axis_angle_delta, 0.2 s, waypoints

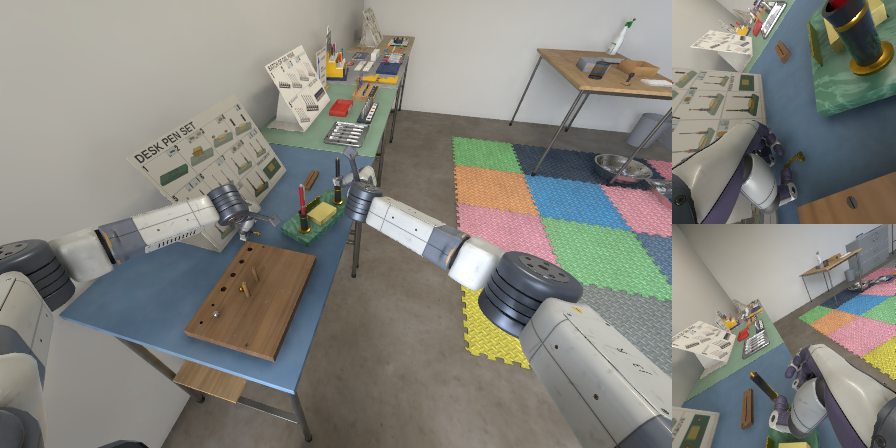R 778 127 911, 57 69 -44, 77 -64 0, 16, tips 17 25 107, 17 69 108, 6 43 74, -10 40 66, -21 39 60. L 630 382 779, -1 26 -97, -100 -7 0, 10, tips 17 -30 106, 18 -64 108, 7 -44 74, -10 -40 66, -22 -39 59. Head 12 44. Camera 131 17 1349, 71 15 -69, 20 -98 0

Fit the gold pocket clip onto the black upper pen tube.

right position: 0.0 0.0 0.0; gripper: 1.7; thumb: 0.0 -0.1 0.0; index: 0.0 0.0 0.0; middle: 0.0 0.0 0.0; ring: 0.0 0.1 0.0; little: 0.0 0.0 0.0
left position: 0.0 -0.1 1.0; thumb: 0.0 0.0 0.0; index: 0.0 0.0 0.0; middle: 0.0 0.0 0.0; ring: 0.0 0.0 0.0; little: 0.0 0.0 0.0
